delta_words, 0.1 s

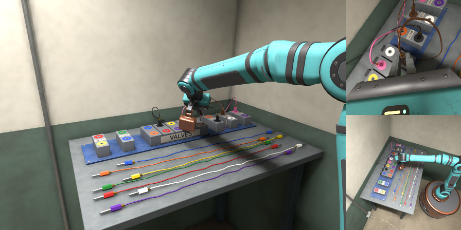R 129 327 1014, 27 74 62, 92 0 -39, 14. Base. Camera 452, 0 32 95, 100 0 0

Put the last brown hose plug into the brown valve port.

R left 1 down 6 tipaway 1 close 14 B500500500
